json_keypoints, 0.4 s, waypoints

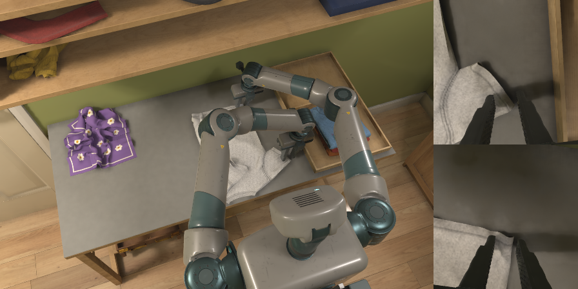R 781 -139 825, 18 5 -98, 2 -100 -4, 34. L 482 -228 825, 0 5 -100, 2 -100 -5, 34. Base. Camera -108 260 2191, 47 -15 -87, -31 -95 -1
{"right": {"points": [759.2, -144.1, 943.1, 780.4, -111.8, 826.4, 781.2, -165.5, 824.0]}, "left": {"points": [481.6, -233.6, 944.4, 482.3, -254.7, 823.2, 481.3, -200.6, 825.9]}, "base": [0.0, 0.0, 0.000]}

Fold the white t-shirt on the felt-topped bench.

{"right": {"points": [761.7, -146.0, 932.1, 782.5, -113.6, 815.3, 783.4, -167.3, 812.9]}, "left": {"points": [482.0, -234.0, 933.0, 482.4, -254.0, 811.6, 481.9, -199.9, 814.8]}, "base": [0.2, 0.0, 0.000]}
